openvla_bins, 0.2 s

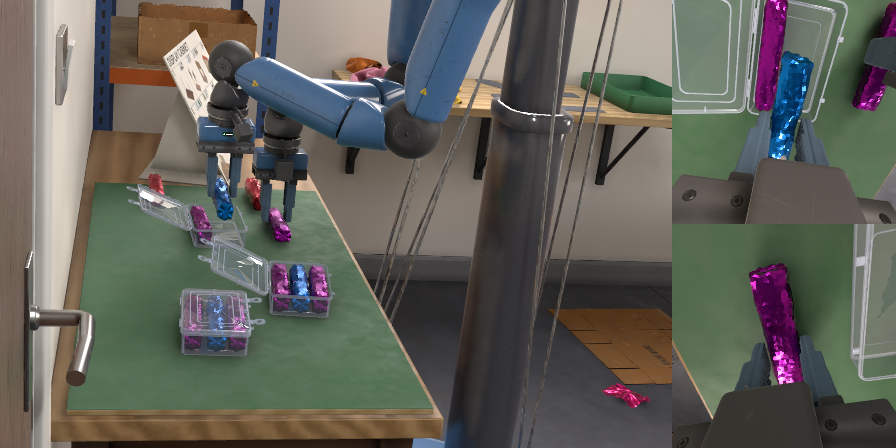R -112 -19 1920, -9 94 32, -97 -1 -26, 32. L -199 -62 1789, -11 92 38, 97 2 24, 28. Base. Camera 639, 10 -94 -32

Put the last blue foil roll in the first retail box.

128 128 128 128 128 128 120 123 126 148 132 128 129 69 128 128 128
